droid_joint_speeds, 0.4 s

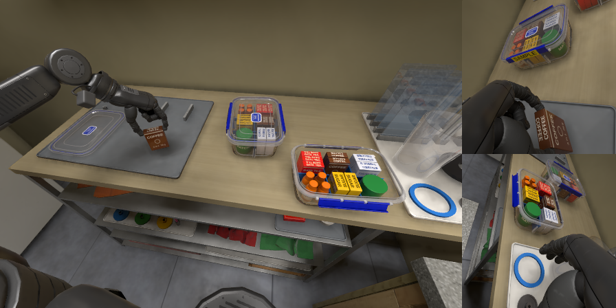R joints 97 71 -75 64 120 -98 -75, 459 -479 1022, 0 0 -100, 26 97 0, 96, tips 15 -12 123, 21 106 124, 4 106 125, -13 107 122, -28 104 102. L joints 92 86 -78 102 108 -66 -28, 436 399 984, 0 0 -100, -74 68 0, 32, tips 12 -15 125, 22 -81 126, 6 -43 74, -10 -40 66, -21 -39 60. Torso joints 249. Base. Head 19 43. Camera 109 28 1337, 63 24 -73, 33 -94 -3

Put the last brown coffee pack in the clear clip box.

[0.00, 0.00, 0.00, 0.00, 0.00, 0.00, 0.00, 0.00, 0.000, 0.000, 0.000, 0.000, 0.000, 0.000, 0.000, 0.000, 0.000, 0.000, 0.000, 0.000, 0.000, 0.000, 0.000, 0.33, -0.29, -0.03, 0.14, -0.07, -0.17, 0.42, 0.82, 0.000, 0.000, 0.000, 0.000, 0.000, 0.000, 0.000, 0.000, 0.000, 0.000, 0.000, 0.000, 0.000, 0.000, 0.000, 0.001, 0.000, 0.000, 0.000, 0.00, 0.00]
